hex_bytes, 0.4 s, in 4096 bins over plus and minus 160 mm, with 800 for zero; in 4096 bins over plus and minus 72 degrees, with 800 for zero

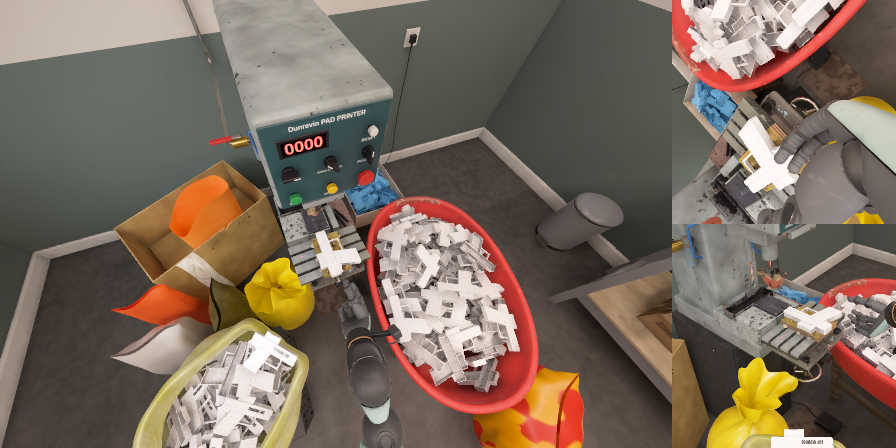R 35 636 185, -35 0 94, 26 96 10, 43, tips 15 18 125, 23 76 126, 5 76 125, -11 40 66, -27 38 59. Base. Camera 1542, 0 86 52, 100 0 0

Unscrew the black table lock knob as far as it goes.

7719F37FF8008008008D38008008008008008008008008008008008008008008008007FC800
